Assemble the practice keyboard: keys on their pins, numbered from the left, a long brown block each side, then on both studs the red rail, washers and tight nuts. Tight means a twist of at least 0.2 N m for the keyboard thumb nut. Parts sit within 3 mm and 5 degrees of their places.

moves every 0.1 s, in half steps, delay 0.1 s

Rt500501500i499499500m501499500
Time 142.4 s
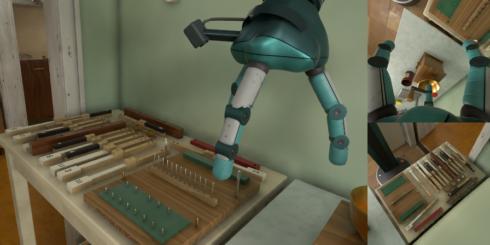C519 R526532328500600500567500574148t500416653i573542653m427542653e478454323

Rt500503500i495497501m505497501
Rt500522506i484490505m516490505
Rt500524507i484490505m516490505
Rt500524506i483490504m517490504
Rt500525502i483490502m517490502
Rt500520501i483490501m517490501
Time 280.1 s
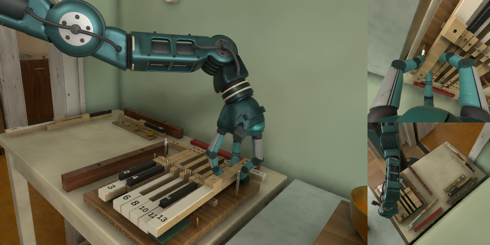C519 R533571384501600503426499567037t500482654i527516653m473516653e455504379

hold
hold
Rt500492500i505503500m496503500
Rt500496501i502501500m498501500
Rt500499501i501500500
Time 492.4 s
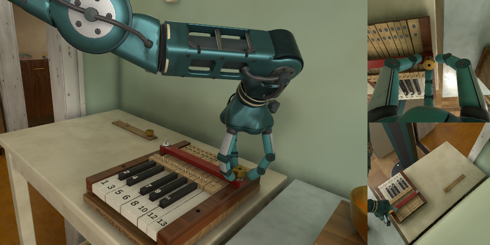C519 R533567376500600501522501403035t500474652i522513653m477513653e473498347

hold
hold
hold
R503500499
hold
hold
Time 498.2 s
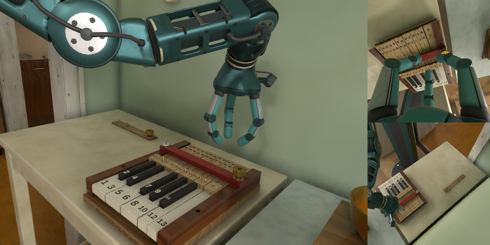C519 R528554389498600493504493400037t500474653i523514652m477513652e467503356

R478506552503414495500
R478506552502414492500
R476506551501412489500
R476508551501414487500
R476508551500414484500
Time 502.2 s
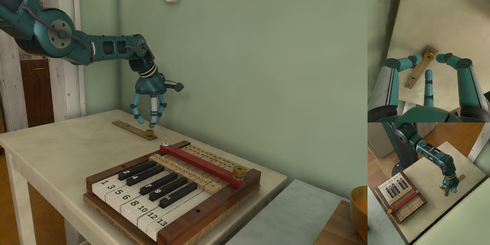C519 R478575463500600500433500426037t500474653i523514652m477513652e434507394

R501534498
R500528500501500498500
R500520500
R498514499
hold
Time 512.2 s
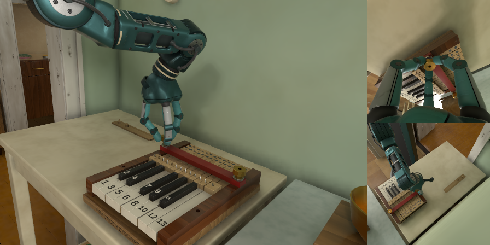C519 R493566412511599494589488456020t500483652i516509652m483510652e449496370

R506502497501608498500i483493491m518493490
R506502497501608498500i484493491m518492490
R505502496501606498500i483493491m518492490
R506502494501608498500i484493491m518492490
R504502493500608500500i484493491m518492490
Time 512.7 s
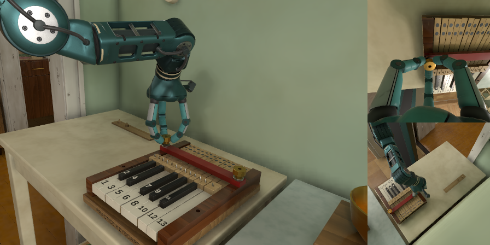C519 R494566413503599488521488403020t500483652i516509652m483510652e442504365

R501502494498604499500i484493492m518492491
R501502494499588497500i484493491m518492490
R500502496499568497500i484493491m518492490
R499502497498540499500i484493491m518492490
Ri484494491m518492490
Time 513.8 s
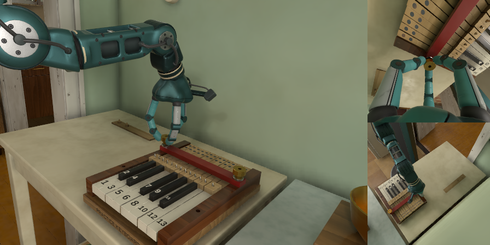C519 R495566412493599491435488425020t500483652i517510652m483510652e435508363

R499502497499482502500t500498500i501501500m498501500
R498500499500462500500i502501500m498501500
R498498499500442500500t500495499i505503500m496502500
R498498499502420501500t500494499i504502500
R500496500502400501500
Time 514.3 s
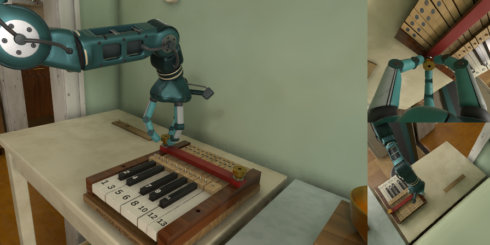C519 R494567412496599489459488410027t500479652i519511652m480512652e437508363

R501496503503392499500t500497500
R502496501503392499500t500500501
R500496500502392501500
R500498500501392503500
R500498500499392502500
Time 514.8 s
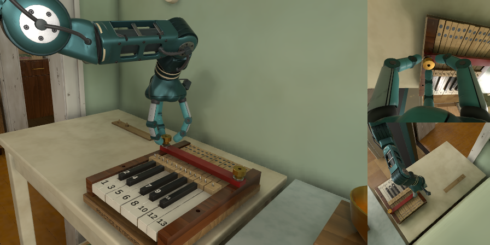C519 R494566412507599492561489422034t500474653i522513652m478513652e447499367

R500498500500392500500i501500501
R500500500500392500500
R500500500500392500500
R500498500499392502500
R501498498499392502500
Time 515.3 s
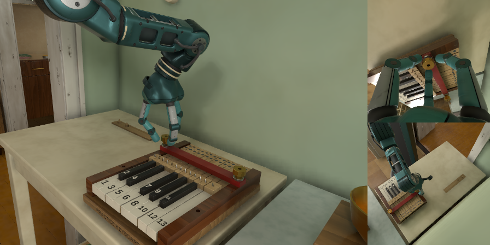C519 R494566412511599501599489501035t500474653i523513653m478513652e454489375

R500498500500392500500
R498500499500392500500
R500500500498390499500
R500500500498390499500
R500498500500392500500
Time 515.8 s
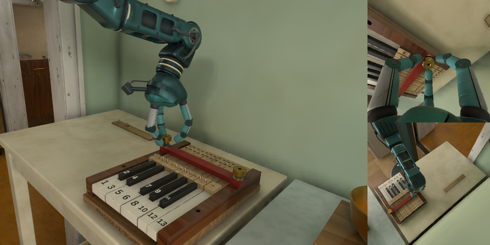C519 R494566412505599509550490586035t500474653i523513653m478513652e454483381

R500500500500392500500
R500502500501392498500
R500502500501392498500
R499500502501392498500
R499500502498392499500
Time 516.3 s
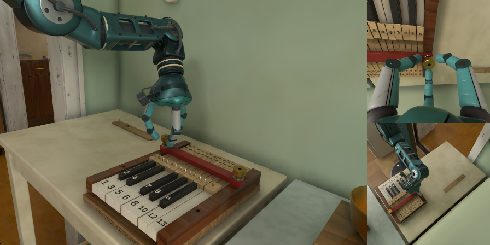C519 R494566412493599509444489582035t500474653i523513653m478513652e440500375

R500500500498392499500
R500500500500392500500
R500500500503392499500
R500500500503394499500
R500500500501410498500
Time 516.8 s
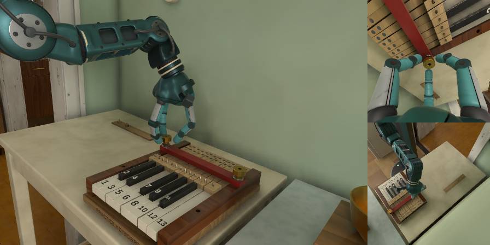C519 R494566412489599499401489496035t500474653i523513653m478513652e434508367

R501500498501430498500
R501502498500462500500
R500500500500488500500
hold
hold
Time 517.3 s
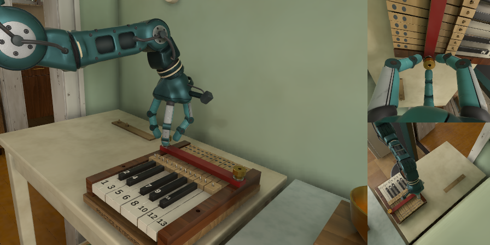C519 R494566412491599495411490455035t500474653i523513653m478513652e433509364

hold
R501500498
hold
R499502497
hold
hold
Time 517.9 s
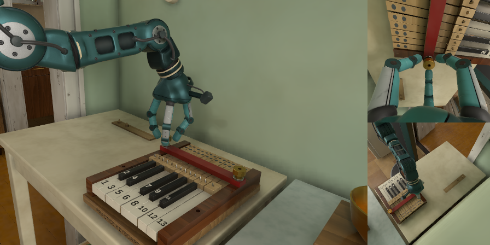C519 R494566412491599495411490455035t500474653i523513653m478513652e433509364

hold
Rt500505500i495497500m504498500
hold
Rt500505500i495497500m504498500
Rt500505500i495497499m504498500
Rt500505500i495497500m504498500
Rt500501500i499499500m504498500
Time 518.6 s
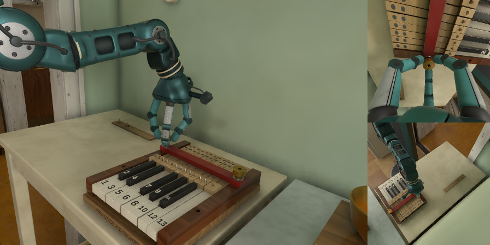C519 R494566412491599495411490455023t500481653i517510653m482510653e433509364

Rt500505497i494496496m506497497
R500500500t500510495i487493493m512493494
Rt500514493i482490490m516491490
Ri484490491
R500498500500514500500
R500498500500540500500m515491492
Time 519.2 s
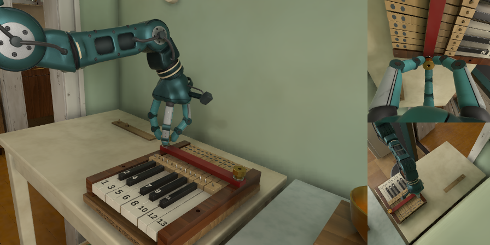C519 R494566412491599495411490456020t500482652i515509652m483510652e433509364

R500498500500570500500
R501498498500592500500
R500498500500604500500
R500498500500610500500
R500498500500610500500
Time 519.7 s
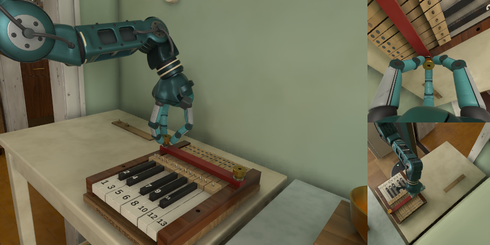C519 R494566412490599503405490531020t500482652i515509652m483510652e435506369

R500498500500610500500
R500498500499610502500
R500498500499610502500
R500498500500610500500
R500498500502608501500
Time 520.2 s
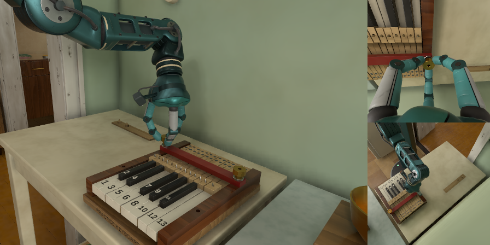C519 R494566412499599510489490599020t500482652i516509652m484510652e445493379

R500498500502608501500
R500498500501610503500
R500498500501612503500
R500498500502610501500
R500498500502610501500
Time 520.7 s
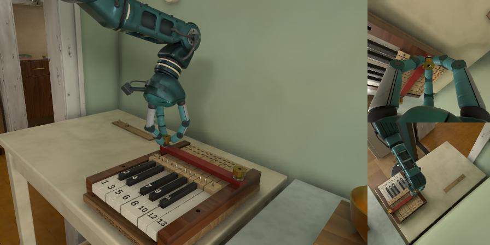C519 R494566412509599505578490561020t500482652i516509652m484509652e455482381

R500498500503610502500
R500498500504612500500
R500498500503610499500
R500498500503610499500
R500500500503612499500
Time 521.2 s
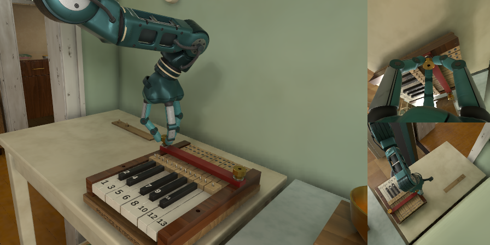C519 R494566412510599495593489464020t500481652i516509652m484509652e451493371

R501498498503612499500
R501498498503610499500i485490491m514491492
R500500500503610499500i485490491m514491492
R501498498504610497500i485490491m514491492
R501498498504610497500i485490492m514491492
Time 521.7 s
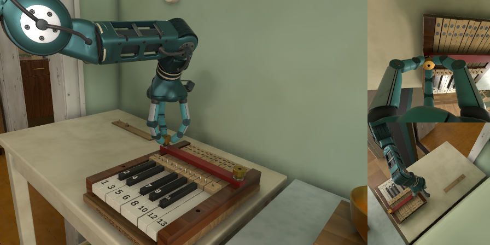C519 R494566412501599489517489402020t500481652i515509652m484509652e442504364

R501498498501610498500i486490492m514491492
R500498500501600498500i486490492m514491492
R500498500502584497500i486490492m514491492
R500498500502556497500i486490492m514490492
R500498500501524498500i486489492m514490492
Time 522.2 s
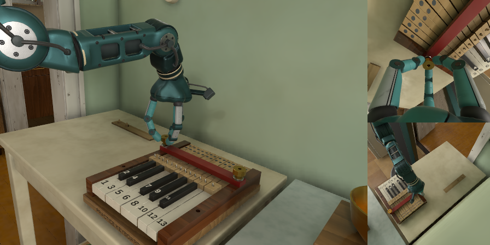C519 R494566412494599492439490421020t500481652i515509652m484509652e435509362

Ri486489492m514490492
Ri486489492m514490492
R500498500500500500500i486489492m514490492
Ri486489492m514490492
Rt500507497i493494496m507495496
Rt500501500i499500500m501500500
R500498500500494500500t500499500i501500500m499500500
R500498500500488500500t500498500i501501500m499501500
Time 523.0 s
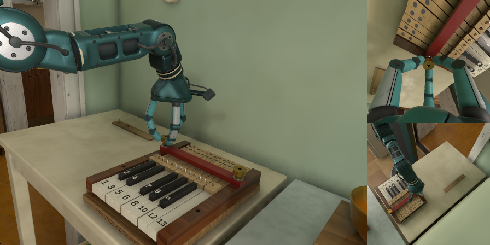C519 R494566412494599492437490423021t500481652i516509653m483510652e435509362

R500500500500474500500t500498499i501501499m499501499
R500500500500452500500t500497499i502501499m498501499
R498500499500430500500t500495500i505503500m496502500
R498500499500410500500t500496500i505503500
R500500500500396500500
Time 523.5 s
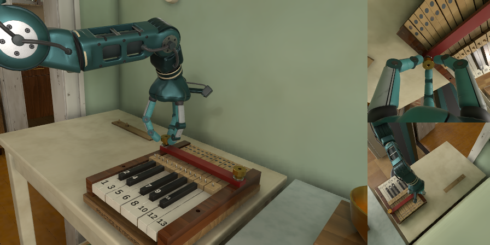C519 R494566412498599490477490403031t500476652i520512652m480512652e438507362

R500500500499392502500i501501500
R500500500499392502500
R500500500500392500500
R500500500502392501500
R498498499499392502500
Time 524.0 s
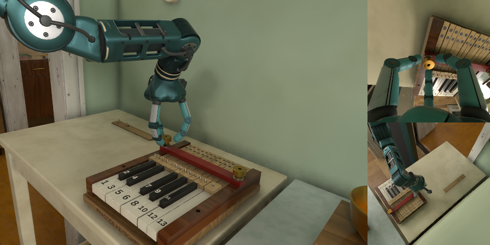C519 R494566412507599492563489423034t500474652i522513652m478513652e446500366

R500498500500392500500
R500500500500392500500
R500500500499394502500
R500498500499392502500
R500498500500392500500
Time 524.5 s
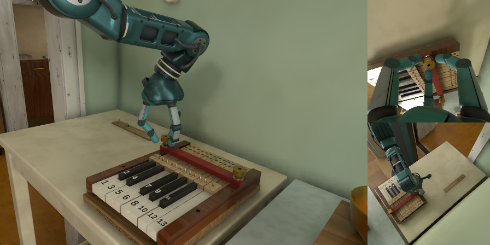C519 R494566412510599503597490523034t500474652i522513652m478513652e456484378

R499498497500392500500
R498498499500392500500
R500500500498392499500
R500500500498394499500
R502500501500392500500
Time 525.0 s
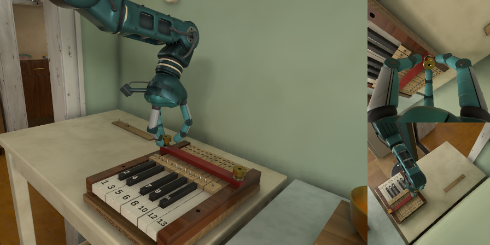C519 R494566412503599510531490595034t500474652i522513652m478513652e450488381

R500502500500392500500
R500500500501392498500
R499500502501392498500
R500500500499392497500
R500500500498394499500
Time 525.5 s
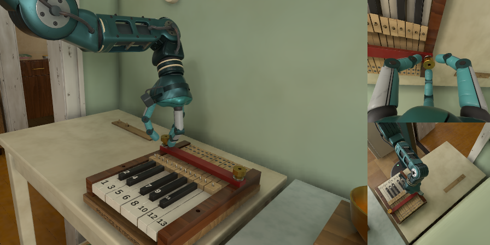C519 R494566412493599509443489582034t500474652i522513652m478513652e441499376

R500502500500394500500
R500502500502392501500
R498500499500392500500
R500498500501404498500
R501500498501420498500
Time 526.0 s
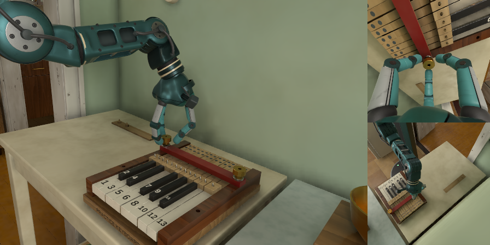C519 R494566412489599498402489486034t500474652i522513652m478513652e434508366

R501502498501446498500
R500500500500476500500
hold
R500500500502500501500
hold
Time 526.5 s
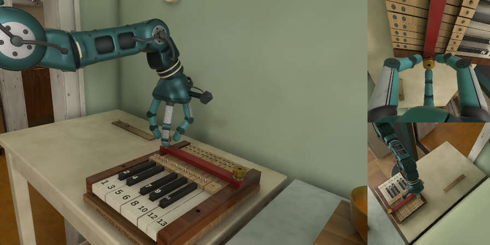C519 R494566412491599495411490455034t500474652i522513652m478513652e433509364

hold
Rt500504500i496498500m504498500
hold
Ri496498500
Rt500504500i496497500m504498500
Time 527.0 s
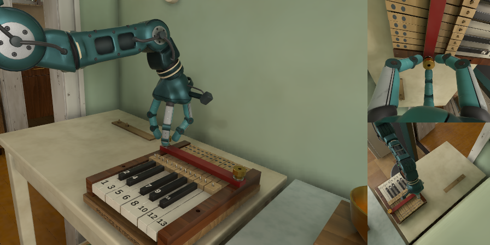C519 R494566412491599495411490455028t500478652i520511652m481511652e433509364

Rt500504500i496498500m504498500
Ri496498500
Rt500501500i497498499m502499499
Rt500506497i491495495m508495495
Rt500511495i485492492m514492492
Rt500512494i484491491m516491491
R498500499500514500500
